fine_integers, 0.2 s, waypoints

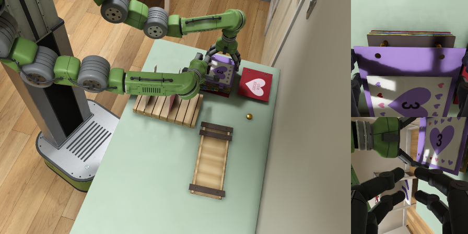R 513 337 189, -18 86 -47, 23 -43 -87, 12, tips 19 -14 146, 18 14 146, -18 14 146, -18 -14 146. L 526 493 65, -1 1 -100, 95 33 -1, 126, tips 19 74 145, 18 -74 146, -18 -74 146, -18 75 146. Base. Camera 884 -482 1219, -26 45 -85, 81 58 6
51325,33666,18925,-20277,-3582,413,1204,1852,-1371,14606,1842,1433,14641,-1842,1437,14642,-1842,-1432,14642,52645,49346,6467,-18180,-25482,3,12610,1850,7425,14541,1842,-7437,14597,-1842,-7394,14610,-1842,7477,14610,0,0,0

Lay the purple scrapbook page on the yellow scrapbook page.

51358,33666,18899,-20274,-3583,411,1244,1852,-1338,14654,1842,1437,14648,-1842,1422,14680,-1842,-1422,14683,52430,50043,5827,-18188,-25480,9,11775,1848,6702,14765,1842,-6270,14935,-1842,-6054,15026,-1842,5797,15160,17,-6,5
